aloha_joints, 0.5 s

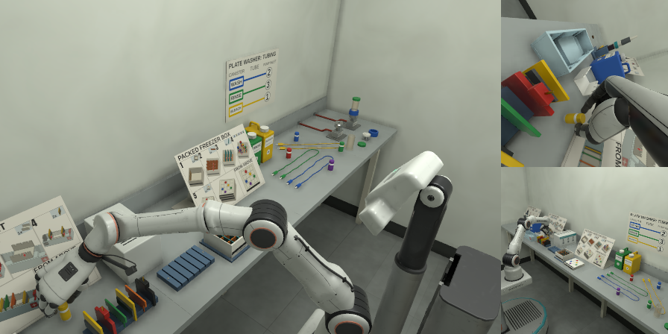R joints -30 36 70 25 47 -108, 710 463 63, 46 4 -89, -9 100 0, 13, tips 22 42 176, 22 92 178, 9 61 105, -14 57 94, -30 56 84. Torso joints 329. Base. Camera -110 707 945, 51 -69 -50, -79 -62 4
[-0.518, 0.632, 1.218, 0.432, 0.825, -1.890, 0.10, 0.022, 0.042, 0.176, 0.022, 0.092, 0.178, 0.009, 0.061, 0.105, -0.014, 0.057, 0.094, -0.030, 0.056, 0.084, 0.329, 0.000, 0.000, 0.000]

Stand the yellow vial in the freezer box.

[-0.518, 0.632, 1.218, 0.432, 0.825, -1.890, 0.00, 0.022, 0.046, 0.176, 0.023, 0.084, 0.178, 0.009, 0.062, 0.105, -0.014, 0.057, 0.093, -0.030, 0.056, 0.084, 0.329, 0.000, 0.000, 0.000]
